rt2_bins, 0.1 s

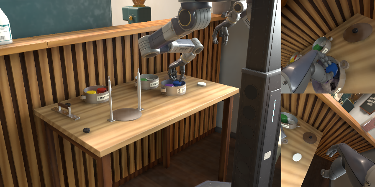R 401 -320 255, 0 0 -100, 100 0 0, 53, tips 15 13 124, 24 81 125, 6 81 125, -10 40 66, -22 39 59. L 452 -29 69, 1 0 -100, -94 -34 -1, 23, tips 15 -27 124, 23 -65 125, 6 -65 125, -10 -40 66, -21 -39 59. Base. Camera -787 1049 579, 78 -52 -34, -56 -83 -2

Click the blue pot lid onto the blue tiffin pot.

0 128 128 128 128 128 128 115 128 128 128 128 128 128 128 128 128 128 128 128 128 128 128 128 128 126 128 128 128 216 128 123 126 128 130 127 128 130 127 128 128 127 128 127 126 128 128 128
